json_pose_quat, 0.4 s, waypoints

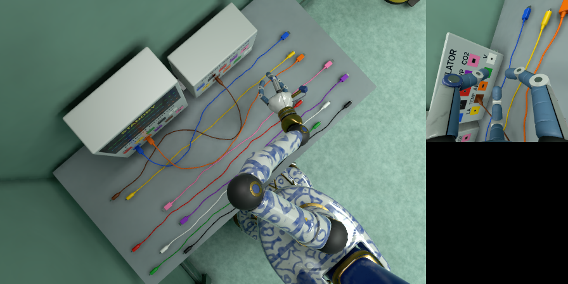R 557 -236 108, 85 -34 -41, -37 17 -91, 33, tips 0 -24 146, 21 12 146, -21 12 147. Base. Camera 453 126 1274, 6 -5 -100, -66 -75 0
{"arm": {"position": [0.557, -0.236, 0.108], "rotation": [0.308, -0.465, 0.699, -0.447], "gripper": 0.033, "thumb": [0.000, -0.024, 0.146], "index": [0.021, 0.012, 0.146], "middle": [-0.021, 0.012, 0.147]}, "base": [0.000, 0.000, 0.000]}

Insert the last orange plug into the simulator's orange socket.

{"arm": {"position": [0.553, -0.319, 0.092], "rotation": [0.177, -0.291, 0.823, -0.455], "thumb": [0.000, -0.025, 0.147]}}
